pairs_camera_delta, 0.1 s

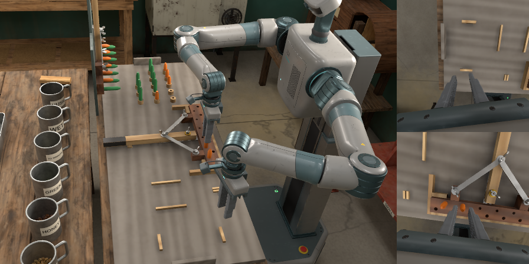R 33 18 1699, -8 76 64, -21 -64 74, 30. L 82 238 1325, -8 76 65, -39 -62 68, 34. Base. Camera 1204, 8 -76 -64

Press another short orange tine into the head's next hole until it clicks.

R: position x=-12 y=-44 z=-7 rotation rx=+0.1 ry=+0.1 rz=+0.0 | L: position x=+0 y=+0 z=+0 rotation rx=-0.1 ry=+0.0 rz=+0.0 | base forward=+0 left=+0 turn_left=+0.0
